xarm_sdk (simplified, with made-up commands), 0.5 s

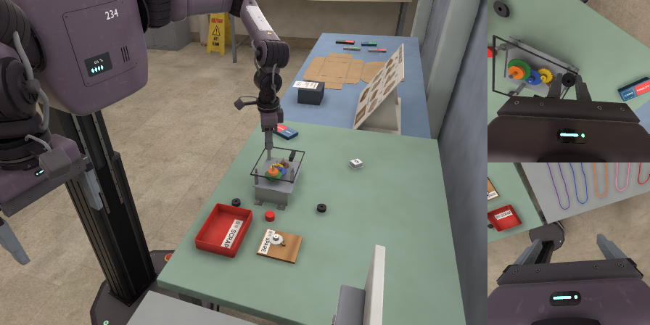R 417 -358 360, 0 0 -100, 0 -100 0, 110. L 382 320 114, 0 0 -100, -55 84 0, 25. Base. Camera 845 -512 711, -46 68 -58, 85 53 -5
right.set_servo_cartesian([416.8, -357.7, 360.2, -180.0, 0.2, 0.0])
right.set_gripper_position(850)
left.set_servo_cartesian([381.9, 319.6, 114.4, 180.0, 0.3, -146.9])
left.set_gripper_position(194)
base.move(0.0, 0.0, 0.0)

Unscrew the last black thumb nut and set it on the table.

right.set_servo_cartesian([417.1, -358.5, 359.8, -179.9, 0.1, 0.0])
left.set_servo_cartesian([373.6, 348.6, 139.5, 179.9, 0.2, -167.8])
left.set_gripper_position(1)
base.move(0.0, -0.1, 0.0)
